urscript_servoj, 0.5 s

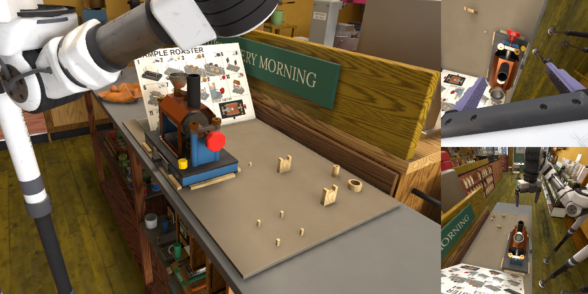R joints 41 111 -57 121 -54 105 135, 528 147 374, 0 -1 -100, -69 -72 1, 110. Torso joints 660. Base. Camera 395 -601 494, 22 86 -46, 97 -24 2
servoj([0.7169, 1.9336, -0.9896, 2.1200, -0.9395, 1.8349, 2.3616])
rq_move(0)
set_torso([0.660])
set_base([0.000, 0.000, 0.0000])

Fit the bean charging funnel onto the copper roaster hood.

halt
